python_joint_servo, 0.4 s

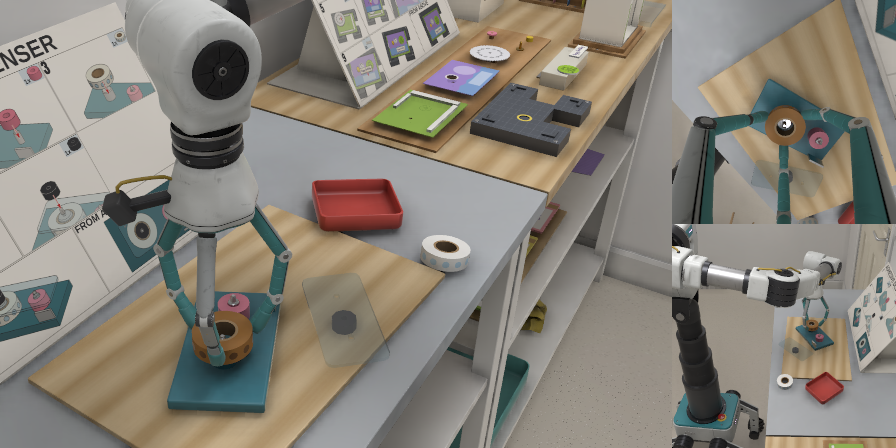R joints 83 7 -100 75 -95 77 -54, 501 115 60, 0 0 -100, 55 -83 0, 55, tips 0 -32 199, 31 18 199, -29 17 199. Torso joints 423. Camera 73 537 592, 47 -68 -56, -81 -58 2
arm.servo_j([1.447, 0.127, -1.753, 1.312, -1.656, 1.343, -0.947])
arm.gripper.move(0.055)
arm.move_thumb(0.000, -0.032, 0.199)
arm.move_index(0.031, 0.018, 0.199)
arm.move_middle(-0.029, 0.017, 0.199)
torso.move(0.423)

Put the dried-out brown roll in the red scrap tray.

arm.servo_j([1.512, 0.312, -1.749, 1.440, -1.616, 1.360, -0.926])
arm.gripper.move(0.040)
arm.move_thumb(0.000, -0.022, 0.196)
arm.move_index(0.016, 0.010, 0.196)
arm.move_middle(-0.014, 0.008, 0.196)
